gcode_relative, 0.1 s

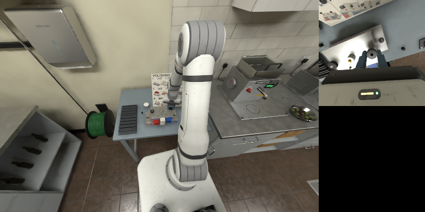R 470 -72 982, 0 0 -100, -40 -92 0, 27. Base. Camera -2 132 1620, 62 -15 -77, -23 -97 0

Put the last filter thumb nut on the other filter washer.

G91 G1 X-1.0 Y0.3 Z-5.3 A0.0 B0.0 C0.0 S0.8
